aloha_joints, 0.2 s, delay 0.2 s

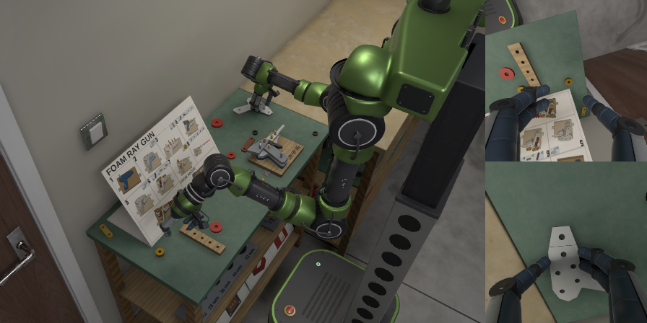R joints 1 23 69 -39 -98 -82, 592 -294 17, 1 2 -100, 21 98 2, 40, tips 0 -32 145, 12 25 147, -12 26 147. L joints 29 -6 130 -25 -78 -140, 423 457 178, 23 11 -97, 32 93 18, 49, tips 0 34 145, 12 -32 146, -12 -32 147. Torso joints 708. Base. Camera -116 1025 1281, 35 -59 -73, -84 -54 3
[0.505, -0.105, 2.264, -0.430, -1.361, -2.445, 0.39, 0.000, 0.034, 0.145, 0.012, -0.032, 0.146, -0.012, -0.032, 0.147, 0.014, 0.398, 1.203, -0.675, -1.714, -1.434, 0.32, 0.000, -0.032, 0.145, 0.012, 0.025, 0.147, -0.012, 0.026, 0.147, 0.708, 0.000, 0.000, 0.000]

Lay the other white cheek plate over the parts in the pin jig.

[0.506, -0.106, 2.265, -0.429, -1.361, -2.445, 0.39, 0.000, 0.034, 0.145, 0.012, -0.033, 0.146, -0.012, -0.033, 0.147, 0.015, 0.392, 1.269, -0.676, -1.760, -1.474, 0.20, 0.000, -0.015, 0.141, 0.012, 0.012, 0.143, -0.012, 0.015, 0.144, 0.708, 0.000, 0.000, 0.000]
